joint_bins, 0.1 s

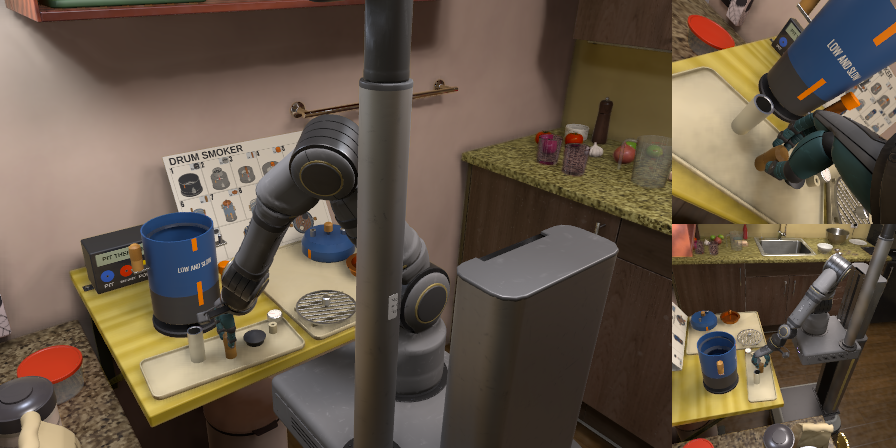R joints -91 24 -52 139 -76 10 128, 373 172 49, 0 0 -100, 99 -14 0, 19, tips 13 21 105, 20 52 106, 5 53 105. Torso joints 596. Base. Camera -489 519 718, 74 -52 -43, -57 -82 0

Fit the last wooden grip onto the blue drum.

131 122 130 128 132 132 120 10 128 128 128 128 128 128 128 128 128 128 128 128 128
